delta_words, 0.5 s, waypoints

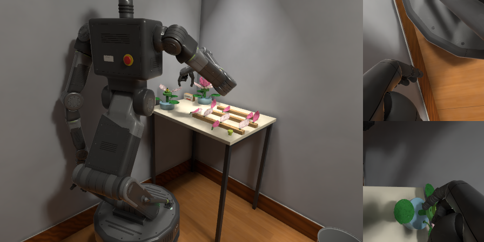R 35 296 1395, -1 96 29, -100 0 -2, 38, tips 15 10 125, 15 83 126, 6 43 75, -10 40 66, -22 39 59. L -565 841 1033, -34 74 -59, -24 -67 -70, 96, tips 15 12 123, 21 -106 124, 4 -106 125, -13 -107 122, -28 -104 102. Base. Camera 1256, 1 36 93, 100 -3 0

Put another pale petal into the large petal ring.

R right 149 down 40 near 118 tipnear 8 cw 32 tipleft 2t500500500i500500500m500500500r500500500l500500500 L right 0 B500500500
